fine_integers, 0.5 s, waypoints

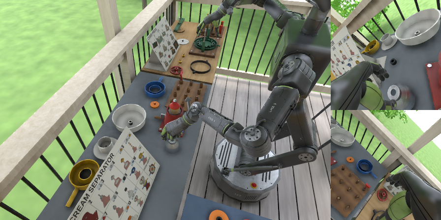R 478 -176 391, -1 0 -100, 96 26 -1, 96, tips 15 -12 123, 21 106 124, 4 106 125, -13 107 122, -28 104 102. L 473 412 108, 6 5 -100, -82 -57 -8, 54, tips 15 -12 125, 24 -81 125, 6 -81 126, -10 -40 66, -21 -39 60. Base. Camera 248 1006 964, 28 -64 -72, -92 -39 -1
47799,-17631,39113,-19016,-24880,58,9600,1496,-1204,12306,2110,10564,12424,395,10633,12532,-1254,10669,12163,-2815,10436,10223,47330,41188,10796,-27175,14280,-543,5411,1478,-1209,12457,2384,-8119,12542,641,-8121,12565,-970,-4019,6610,-2099,-3948,5966,0,0,0

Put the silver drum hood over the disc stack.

47805,-17624,39106,-19017,-24879,56,9600,1492,-1200,12307,2113,10562,12425,393,10631,12533,-1256,10666,12164,-2816,10434,10224,47077,41277,7435,-27203,14287,-660,5383,1483,-1196,12457,2382,-8136,12543,638,-8126,12561,-973,-4020,6608,-2166,-3923,5894,1,0,0
